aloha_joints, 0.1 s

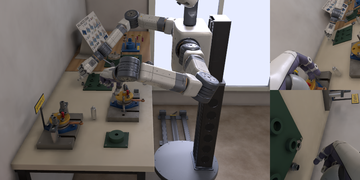R joints 96 27 -116 90 39 -24 9, 686 -36 56, 69 -13 -71, 18 98 0, 29, tips 15 16 125, 15 77 125, 6 43 74, -10 41 66, -21 39 60. L joints 93 94 -70 79 137 -90 -62, 416 527 282, 17 -26 -95, -53 79 -31, 31, tips 15 -24 124, 24 -70 126, 6 -70 125, -10 -40 65, -21 -39 59. Torso joints 647. Camera 279 1551 842, 4 -88 -48, -100 -4 -1
[1.617, 1.649, -1.216, 1.380, 2.386, -1.564, -1.078, 0.32, 0.015, -0.024, 0.124, 0.024, -0.070, 0.126, 0.006, -0.070, 0.125, -0.010, -0.040, 0.065, -0.021, -0.039, 0.059, 1.667, 0.468, -2.020, 1.567, 0.687, -0.421, 0.157, 0.30, 0.015, 0.016, 0.125, 0.015, 0.077, 0.125, 0.006, 0.043, 0.074, -0.010, 0.041, 0.066, -0.021, 0.039, 0.060, 0.647]

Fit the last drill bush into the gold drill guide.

[1.617, 1.649, -1.216, 1.380, 2.386, -1.564, -1.079, 0.33, 0.015, -0.023, 0.124, 0.024, -0.070, 0.126, 0.007, -0.070, 0.126, -0.010, -0.040, 0.065, -0.021, -0.039, 0.059, 1.651, 0.478, -2.004, 1.593, 0.656, -0.442, 0.170, 0.30, 0.015, 0.016, 0.125, 0.015, 0.077, 0.125, 0.006, 0.043, 0.074, -0.010, 0.041, 0.066, -0.021, 0.039, 0.060, 0.647]
